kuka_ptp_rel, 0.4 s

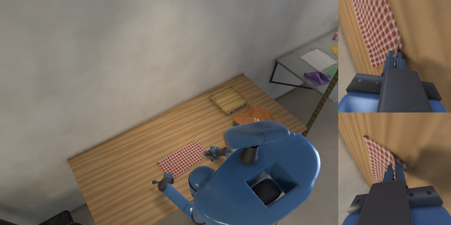R joints 4 -12 99 26 -51 50, 496 -168 826, 62 30 -72, -65 -32 -69, 10. L joints 13 -8 95 40 -68 -153, 483 172 826, 48 -50 -72, -56 46 -69, 9. Torso joints 737. Base. Camera -385 643 2741, 56 -31 -77, -52 -85 -3

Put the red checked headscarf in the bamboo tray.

R: PTP_REL {A1 0.08, A2 -0.11, A3 0.13, A4 0.08, A5 -0.06, A6 -0.06}
R: GRIP(15.6)
L: PTP_REL {A1 0.11, A2 -0.05, A3 0.07, A4 0.03, A5 -0.09, A6 -0.07}
L: GRIP(15.6)
